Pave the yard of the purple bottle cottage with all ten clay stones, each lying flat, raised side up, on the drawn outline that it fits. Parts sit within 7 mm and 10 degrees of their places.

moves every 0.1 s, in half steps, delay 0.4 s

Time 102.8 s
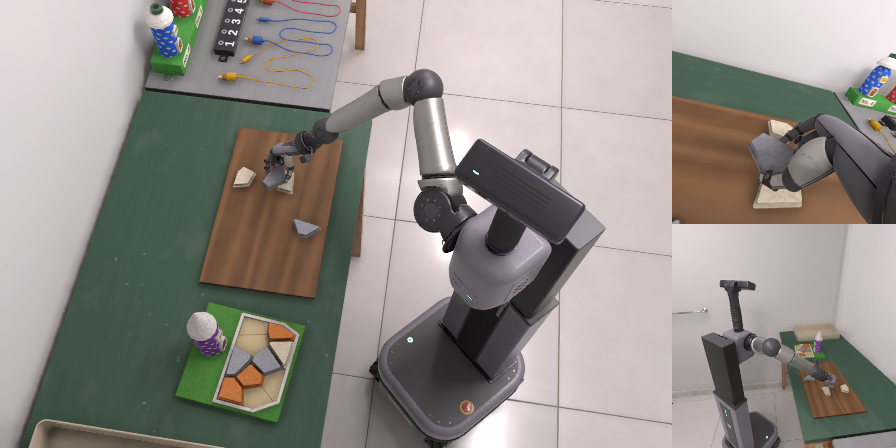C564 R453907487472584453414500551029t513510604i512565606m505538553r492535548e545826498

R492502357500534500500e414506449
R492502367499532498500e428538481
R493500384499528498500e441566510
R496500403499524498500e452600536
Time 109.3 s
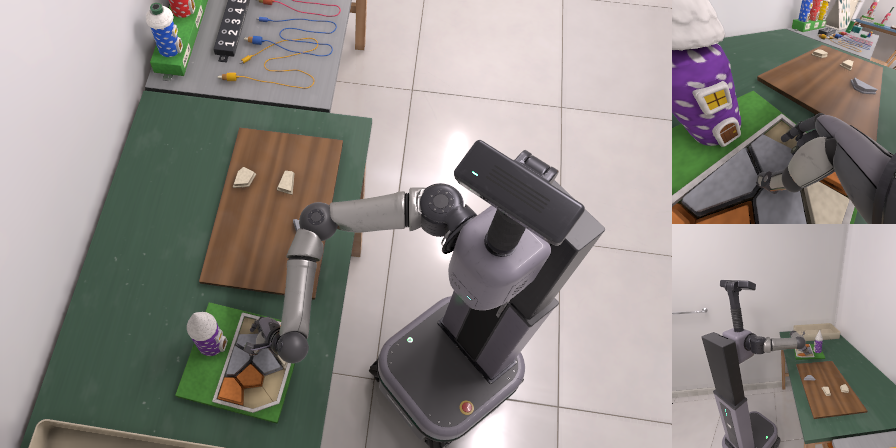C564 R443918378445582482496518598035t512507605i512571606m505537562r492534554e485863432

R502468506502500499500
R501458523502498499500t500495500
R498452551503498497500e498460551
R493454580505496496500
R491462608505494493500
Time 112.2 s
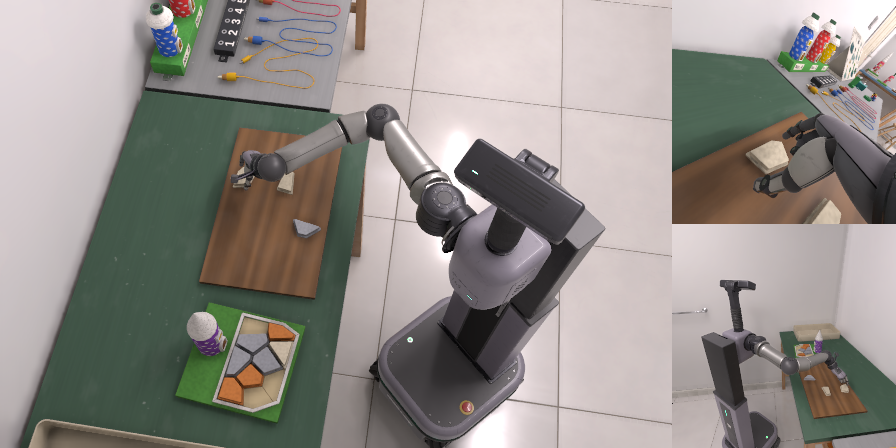C564 R431911494466594491476501597043t512501605i512577606m505536562r492534556e523858497

R502502499
hold
hold
hold
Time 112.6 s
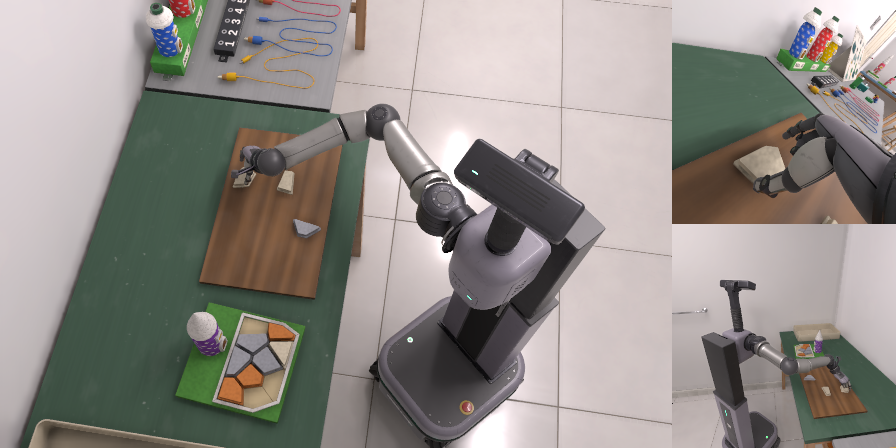C564 R431914498467594492476500597043t512501605i512577606m505536562r492534556e523858497

hold
R500498497
R499498496
hold
R499498496
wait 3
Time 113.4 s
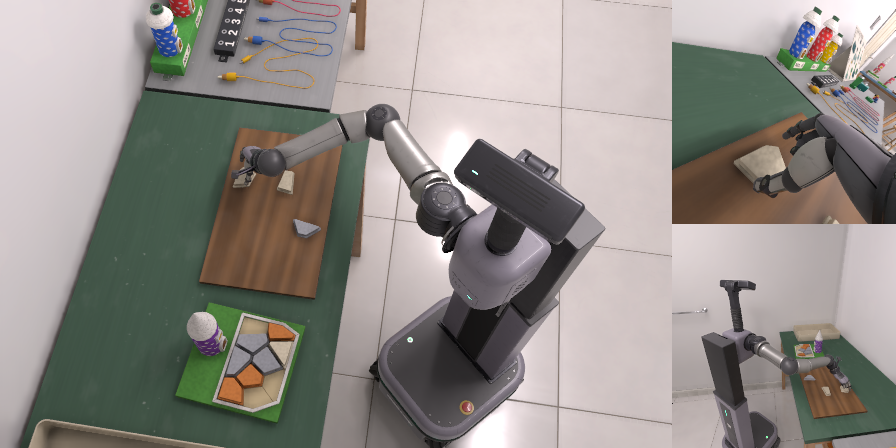C564 R430915498467594492476500597043t512501605i512577606m505536562r492534556e523858497

R502506499
R502512499
R502520499
R502524499t500504500i500498500
R502522499i500497500
R502516499t500504500
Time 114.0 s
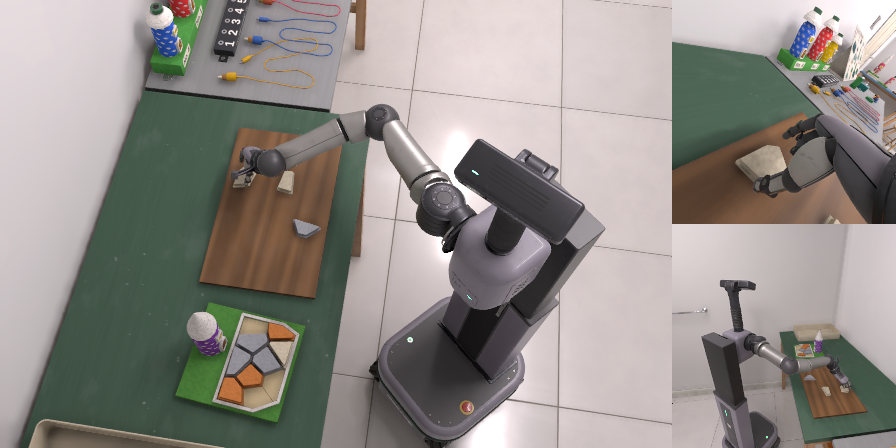C564 R430915498467594492476500597043t512501605i512577606m505536562r492534556e523858497

Rt500504500i500497500
R503504497i500497500
Rt500503500
Rt500503500i500497500
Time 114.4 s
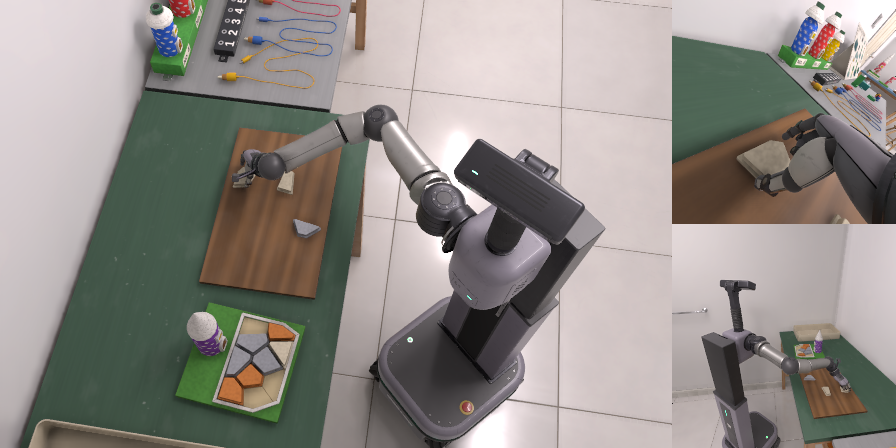C564 R430919498466594492476500597039t512504605i512575606m505536562r492534556e522858497

Rt500503500i500501500
Rt500501500i500499500
R500494497t501505500i501494500m500500498r500500498
R500486497t501506500i501491500m500500497
R501474494501498502500t500508500r500500497
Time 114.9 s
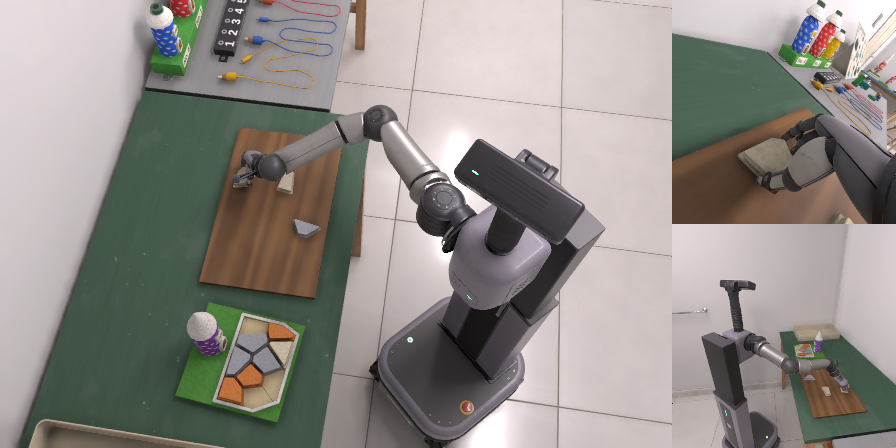C564 R431920498467594492476500597034t512508605i512573606m505536562r492534556e522858497

R502462490501494502500t500509499i501492499m500500497
R503452472501486502500m500500497r500500498
R504446445500476500500r500500498
R508450416500464500500i500492500m500500497r500500498
R511458390500456500500
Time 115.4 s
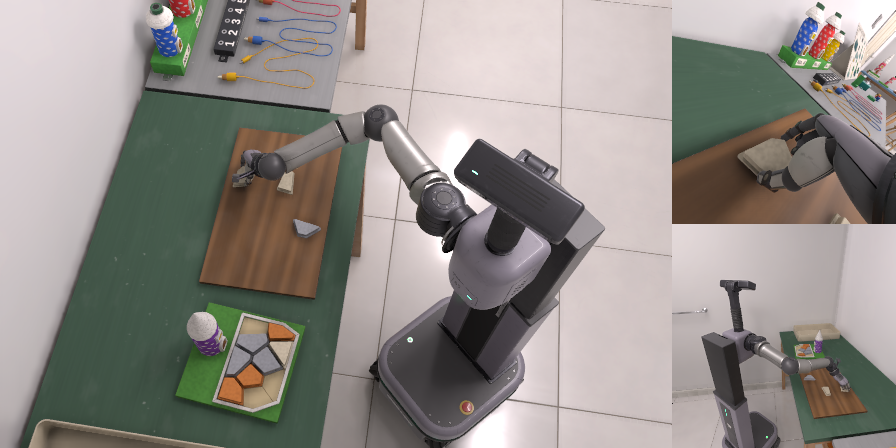C564 R430918498466594492476500597033t513508605i513571606m505536560r492534553e522858497

R512472376500450500500m500500497r500500498
R513484368500448500500
R514492365500446500500
R514496365500446500500m500501499r500501498
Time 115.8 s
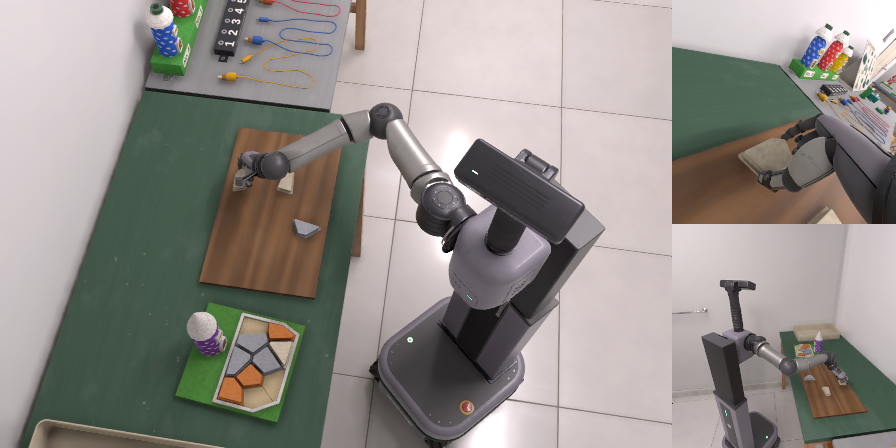C564 R431910489468594487462500593032t513509604i513571605m505536556r492534551e525858498

R514498365500446500500
R512498363500448500500
R512498363500448500500
R512498363500448500500t501507500r499501499
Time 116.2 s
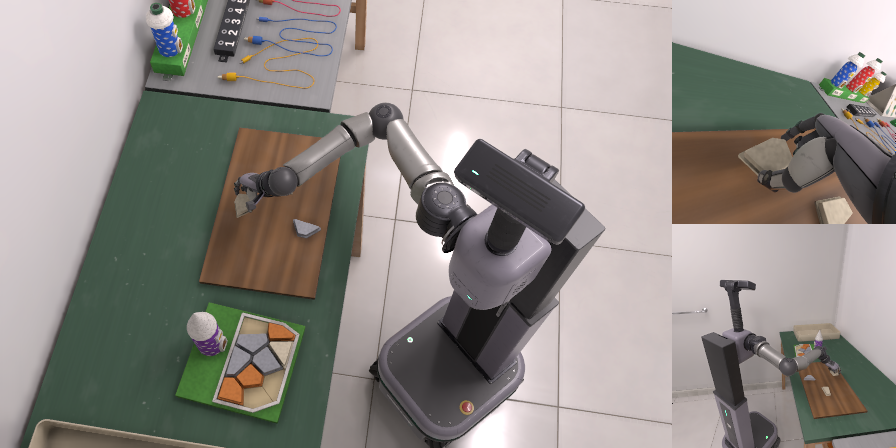C564 R433907467472594479437499578032t513509604i513571605m505536554r492534549e525858498

R511500365499448498500
R511500365499446498500
R511498365500446500500
R512498363500446500500
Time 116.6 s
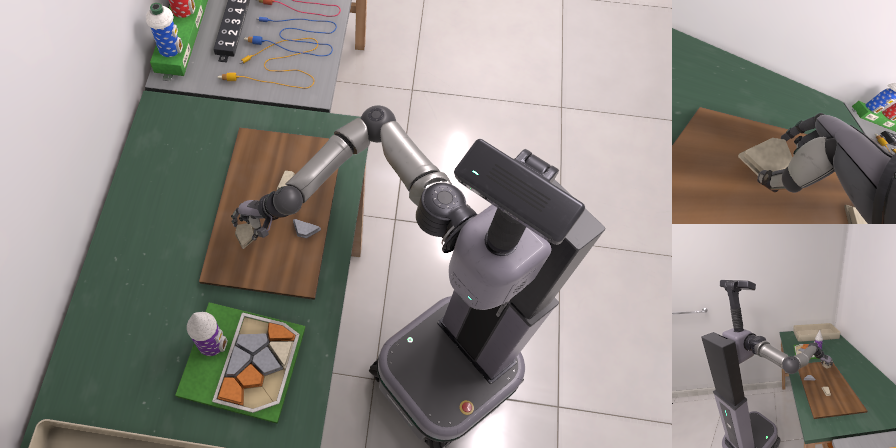C564 R435907445480594472417499556033t513509604i513571605m505537553r492535547e521858496

R512498363500448500500
R512498363500448500500
R512498363498448501500
R512498363498448501500
